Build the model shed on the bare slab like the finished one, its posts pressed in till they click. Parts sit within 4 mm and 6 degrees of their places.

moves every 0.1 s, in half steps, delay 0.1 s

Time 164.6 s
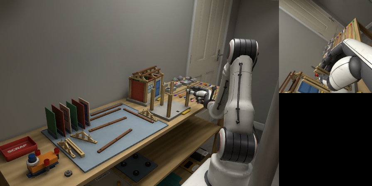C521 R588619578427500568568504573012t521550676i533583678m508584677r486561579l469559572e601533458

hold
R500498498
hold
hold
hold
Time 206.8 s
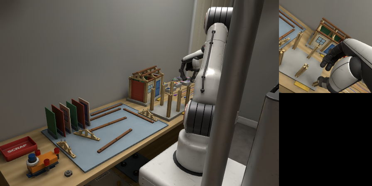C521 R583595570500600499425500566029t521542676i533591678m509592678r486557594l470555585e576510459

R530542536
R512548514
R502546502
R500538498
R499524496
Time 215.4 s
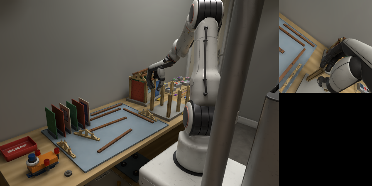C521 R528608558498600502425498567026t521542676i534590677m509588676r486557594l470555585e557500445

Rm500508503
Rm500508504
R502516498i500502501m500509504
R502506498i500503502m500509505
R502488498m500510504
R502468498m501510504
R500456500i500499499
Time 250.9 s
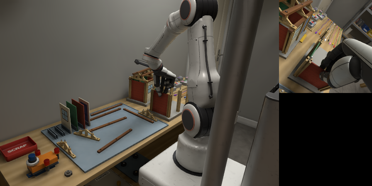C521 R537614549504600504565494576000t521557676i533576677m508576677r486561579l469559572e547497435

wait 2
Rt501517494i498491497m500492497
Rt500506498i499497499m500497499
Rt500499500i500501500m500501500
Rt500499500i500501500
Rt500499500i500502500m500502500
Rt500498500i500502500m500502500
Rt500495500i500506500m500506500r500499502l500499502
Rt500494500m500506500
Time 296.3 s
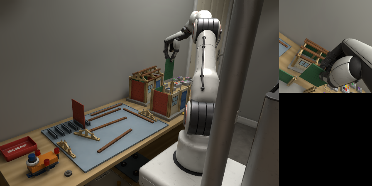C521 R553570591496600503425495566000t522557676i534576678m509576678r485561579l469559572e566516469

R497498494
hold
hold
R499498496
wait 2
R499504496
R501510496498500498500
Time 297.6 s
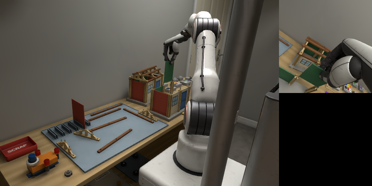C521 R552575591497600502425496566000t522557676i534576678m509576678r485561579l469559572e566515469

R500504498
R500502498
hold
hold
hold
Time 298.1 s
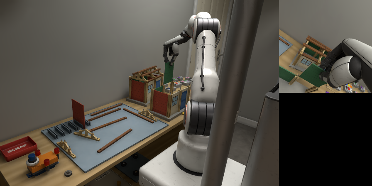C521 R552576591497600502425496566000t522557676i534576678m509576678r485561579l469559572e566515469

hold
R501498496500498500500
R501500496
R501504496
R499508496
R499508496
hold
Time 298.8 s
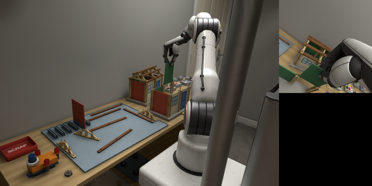C521 R552578591497600502425496565000t522557676i534576678m509576678r485561579l469559572e566516469

R500500498
hold
Ri498489496m498487494
hold
R499500496
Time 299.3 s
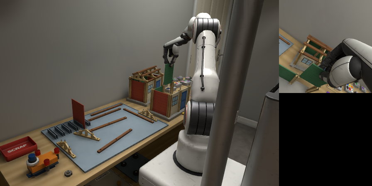C521 R552579591497600502425496565000t522557676i534576678m508575678r485561579l469559572e566516469

R499504496
R499514496
R502528498
R500550498
R499568496
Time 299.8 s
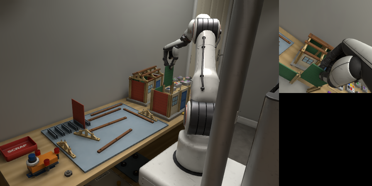C521 R553586591497600502424496565000t522556676i534576678m508575678r485561579l469559572e566516469

R499582496
R499588496
R499586496
R500574498
R500550498
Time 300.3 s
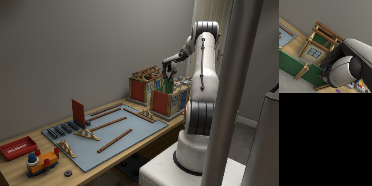C521 R552608591497600502425496566000t522556676i534576678m508575678r485561579l469559572e566519473

R499536496
R499516496
R499508496
hold
hold
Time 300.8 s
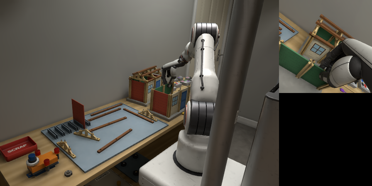C521 R552614591497600502425496566000t522556676i534576678m508575678r485561579l469559572e567520474

Rt502520493i497492497m500490495
Rt501507498i499497499m500497499
Rt500499500i500501500m500501500
Rt500499500i501501500m499501500
Rt500498500i500502500m500502500
Rt500498500i500502500m500502500
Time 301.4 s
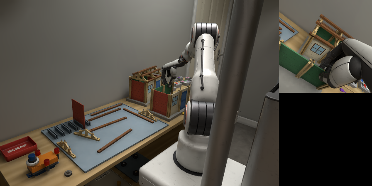C521 R552614591497600502425496566003t522553677i534578678m508578678r485561579l469559572e567520474

Rt500495500i500506500m500507500r500499502l500499502
Rt500494500i500507500m500507500
Rt500496500r500497508l501497507
Ri499502500r500498505l501499504
Rr501496506l501498507
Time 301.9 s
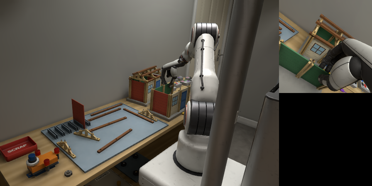C521 R552614591497600502425496566016t521548677i534585678m508585678r486558586l469557578e567520474

R500494498r501498505l501499506
R500490498
R499480496r500500503
R497468494r499501502l500500501
R486450488500498500500r499501502
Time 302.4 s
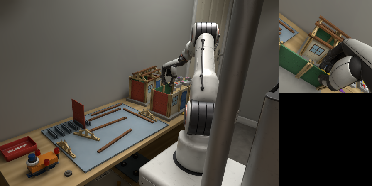C521 R552611591497600502425496566016t522548677i534585678m508585678r486556592l470556584e566519473

R470438478498494500500
R445440462500486498500
R420448446500478498500
R402462433500472500500
R395470430498466500500m501500499
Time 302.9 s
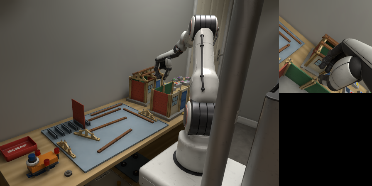C521 R532596578497600502414497550016t521548677i534585678m508585678r486557593l469556584e560511464

R389478427498460500500
R387484427498458500500
R384490424498454500500
R386492423498452500500
R389498425498450500500
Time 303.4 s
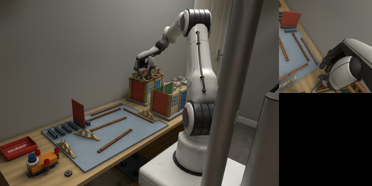C521 R504593561498600502401498515016t521548677i534585678m509585677r486557593l469556584e551508459

R387500425498448500500
R387504425498448500500
R387504425498450500500
R389506425498452500500
R389508425498454500500
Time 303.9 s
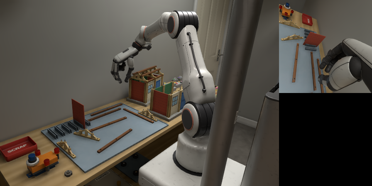C521 R473594542499600501405499469016t521548677i534585678m509585677r486557593l469556584e538511461

R387512425498454500500
R387514425498458500500
R389516427498462500500
R393516428498466500500
R400520433498472500500
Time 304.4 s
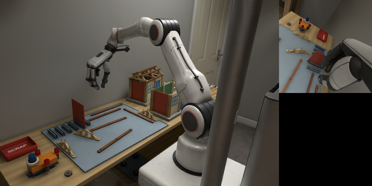C521 R439598521501600500426501433016t521548677i534585678m509585677r486557593l469556584e521520463

R409522440498480502500
R418526444
R436526456500498502500
R457526471
R479522485
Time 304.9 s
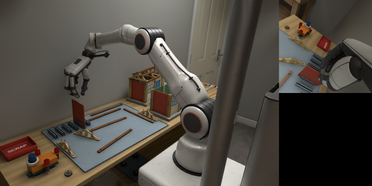C521 R421605510501600500431501428016t521548677i534585678m509585677r486557593l469556584e509527462

R495514497
R502506500
hold
hold
hold
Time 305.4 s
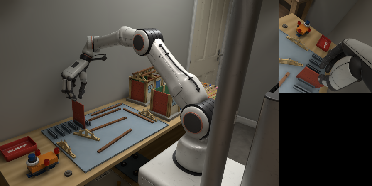C521 R420607510500600500431500428016t521548677i534585678m509585677r486557593l469556584e509527462

hold
hold
R504500501
R505500503
R504498501
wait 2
R502506498
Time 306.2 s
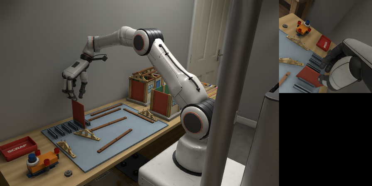C521 R421607510500600500431500428016t521548677i534585678m509585677r486557593l469556584e509527462

R502518498
R502534498
R502544500
R502534500
R502516500
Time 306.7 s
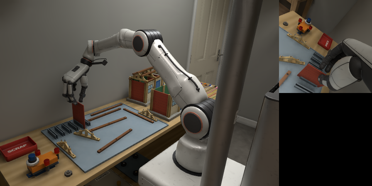C521 R421616510500600500431500428016t521548677i534585678m509585677r486557593l469556584e508529463

hold
R502500500
hold
hold
Rt500503500i500497500m500498500
Rt500505500i500495500m500496500
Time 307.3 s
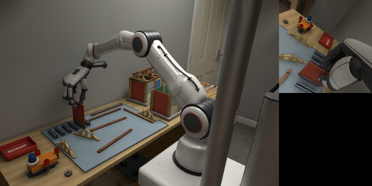C521 R421617510500600500431500428013t522549677i534583678m509584678r486557593l469556584e508529463

Rt500505500i500494500m500496500
Rt500505500i500494500m500496500
Rt500504500i500494500m500496500
Rt500504500i500495500m500496501
Rt500500499i500499499m500495500
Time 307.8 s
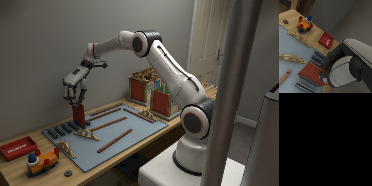C521 R420617510500600500431500428002t522554677i534576679m509578678r486557593l469556584e508529463

Rt500502499i500497499m499500500
Rt501512496i498493497m499497497r500501499l501500499
Rt502523492i497488496m499493495r500500496l501501496
Rt503529489i496485494m499489494r500500496
Rr500500496l501501496
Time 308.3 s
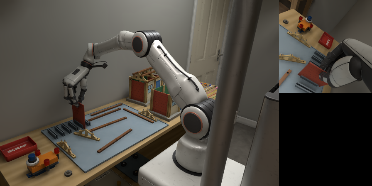C521 R420617510500600500430500428000t522556676i534575678m508576677r486557590l470556581e508529463

Rt503526490r500501496l501501497
Rr500501496l501501497
Rr500501496l500501497
hold
R502496498r500501496l500501497
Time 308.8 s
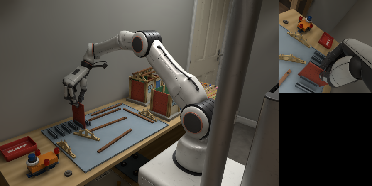C521 R420617510500600500430500428000t521557676i534575678m508576677r486558584l469558576e508529463

R502490498
R502478500r500501497l500501497
R504464501r499502498
R511440504
R522420509500504500500
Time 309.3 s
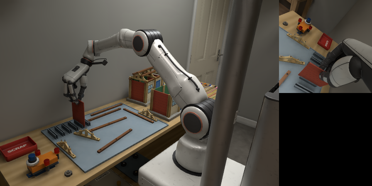C521 R421609510500600500431500428000t521557676i534575678m508576677r486560580l469559573e509527462

R544414521500518500500
R566420534500532500500
R586426545500544502500
R600430553500554502500
R606440556500560500500
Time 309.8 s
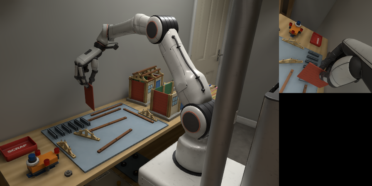C521 R440588520498600501411499454000t521557676i534575678m508576677r485560580l469559573e526511455

R606446556500566500500
R602454552502568500500
R600456553504570499500
R595462549502568500500
R595464549502568500500
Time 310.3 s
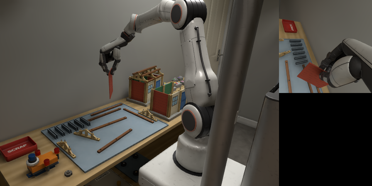C521 R468576535498600501402498517000t521557676i534575678m508576677r485560580l469559573e544498439

R591468548504566499500
R587470547504566497500
R582474543504564497500
R580476544504562497500
R575478540504558497500
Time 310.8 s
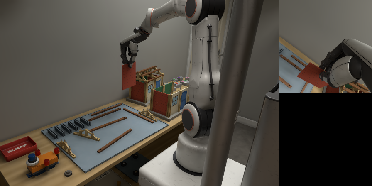C521 R491569547498600502430497571000t521557676i534575678m508576677r485560580l469559573e551494427

R571480539504554497500t502526490i496484494m500490496r500501499
R571480539504554497500
R573482541502556498500
R576482542502556498500
R580482546502558498500
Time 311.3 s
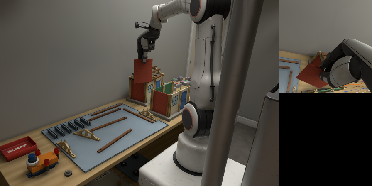C521 R514564559499600503481497598000t521557676i533574678m509577678r486561580l469559572e553494424

R587482549501560496500
R594484554501564496500
R601486559501564496500
R610488563501564496500
R614492565502560498500
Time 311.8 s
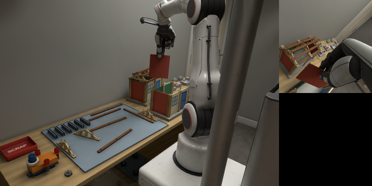C521 R539560572501600503534497594000t521557676i533574678m509577678r486561580l469559572e552496435

R616496566502556498500
R609504561501546496500
R603514558501536496500
R587528549501518496500
R569540539
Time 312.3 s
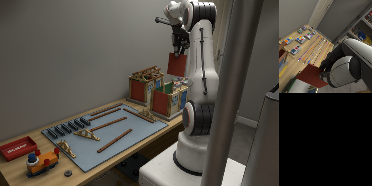C521 R568563587502600503566497575000t521557676i533574678m509577678r486561580l469559572e554504453

R542540524
R518532509
R502520502
R500510498
hold
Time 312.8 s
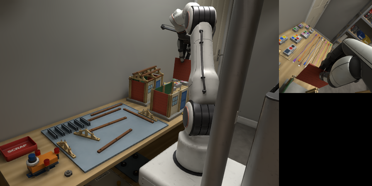C521 R574571590503600503566496575000t521557676i533574678m509577678r486561580l469559572e556505456

hold
hold
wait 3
R497498494
hold
hold
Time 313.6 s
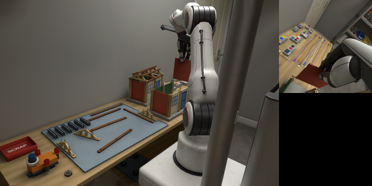C521 R574571590503600503566495575000t521557676i533574678m509577678r486561580l469559572e555505456

hold
R497498496502508500500
R497498496504514497500
R497500496504512497500
R500500498502510498500
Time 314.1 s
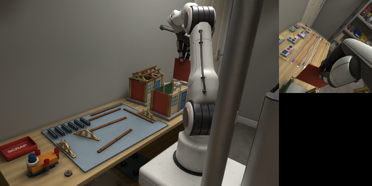C521 R573571590505600505571493570000t521557676i533574678m509577678r486561579l469559572e554505456

R500502498
R499502496
R499502496
R501504496
R500510498t504526489m499489494
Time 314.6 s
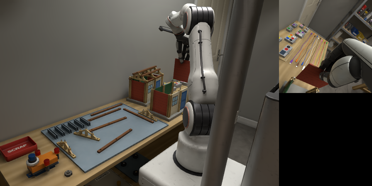C521 R573572590505600505573493568000t521557676i533574678m509577678r486561579l469559572e554506457

R500512498
R499512496
R499510496
R499506496
R499504496
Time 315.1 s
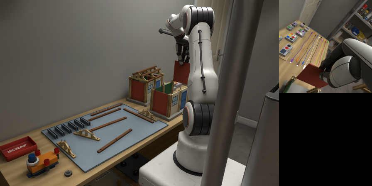C521 R573576590505600505573493568000t521557676i533574678m509577677r486561579l469559572e554506457

hold
hold
R502496498
hold
hold
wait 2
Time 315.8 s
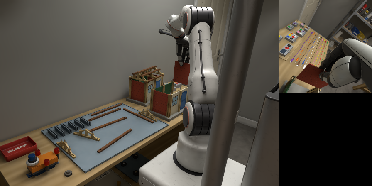C521 R573576590505600505573493568000t521557676i533574678m509577677r486561579l469559572e554506457

R500498498
R498498500502498500500
hold
R499502496
R501506496500500500500
R500508498
R500508498
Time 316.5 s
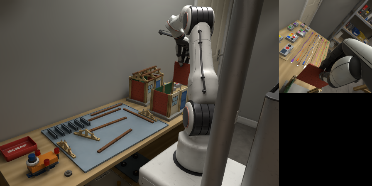C521 R573577590505600505572492569000t521557676i533574678m509577677r486561579l469559572e554506457

hold
hold
hold
R499500496
R499504496
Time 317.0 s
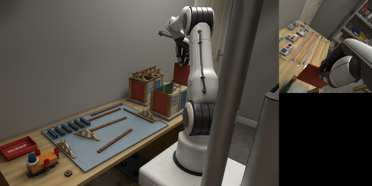C521 R573579591505600505572492569000t521557676i533574678m509577677r486561579l469559572e554506457

R499516496
R502530498
R502550498
R499566496
R499582494502500502500
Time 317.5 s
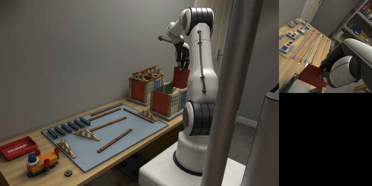C521 R573590590505600505572493569000t521557676i533574678m509577677r486561579l469559572e554507459

R499588496
R501584496
R501572496
R501552496
R499534496
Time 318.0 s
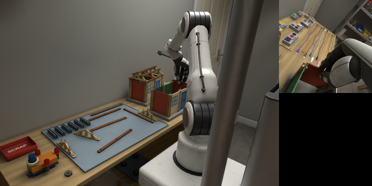C521 R574612590505600506572493569000t521556676i533574678m509577677r486561579l469559572e554510463

R499518496
R499506496
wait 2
Rt502513496i498492497m500495498
Rt500499500i500499500m500499500
Ri500501500m500501500
Rt500499500i500501500m500502500
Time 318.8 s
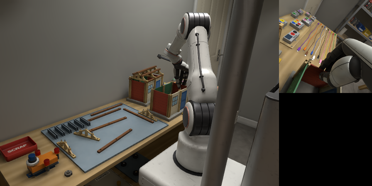C521 R573614590505600506572492569000t521555676i534575679m509577678r486561579l469559572e554511464

Rt500499499i500502499m500502499
Rt500498500i500503500m500502500
Rt500493500i500511499m500507500r500500504l501497503
Ri500509499m500506500r500499506l500498504
Rt500496500i500505499m500503500r500495507l501498508
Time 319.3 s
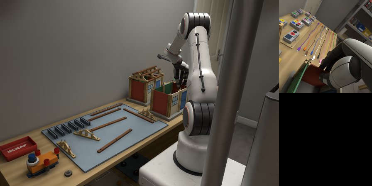C521 R573614590505600506572492569012t521550676i534583678m509584677r486560582l469558574e554511464

Rr500498508l501500505
Rr500501505l501500503
R500494498r500501505l500500502
R500488498l500500502
R499478496l500500502
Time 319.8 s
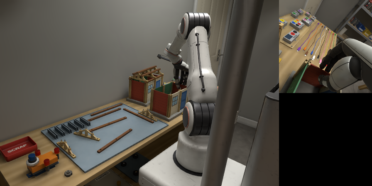C521 R573613590505600506572492569016t521547676i534585677m509585678r486558592l469557582e554511464

R501470496r500499501l501500502
R502464498
R500464500l501499501
R500468498l500499501
R500478498
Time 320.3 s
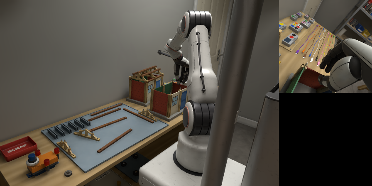C521 R573605590505600506572492569016t521547676i534585677m509585678r486557594l470556584e554509461

R502484498
hold
hold
hold
Rt500498501i500503502
Rt500485504i499518505m499490492
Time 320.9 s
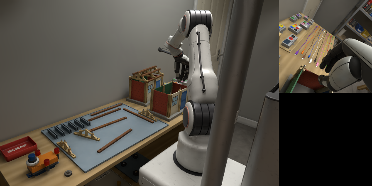C521 R574603590505600506572492569018t521547676i534586678m509585678r486557594l469556584e554509461

Rt500464504i498540504m498475466
Rt501450500i495550499m499477443
Rt501454495i490541494m501492445
Rm502500469
Ri494508497
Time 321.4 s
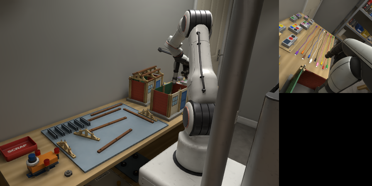C521 R574603590505600506572492569095t522487676i524646677m508561610r486557594l469556584e554509461

Rm500501495
hold
R500496498t500509501i499495501
Rt500515502i500489502
R497492494t500515501i500490501
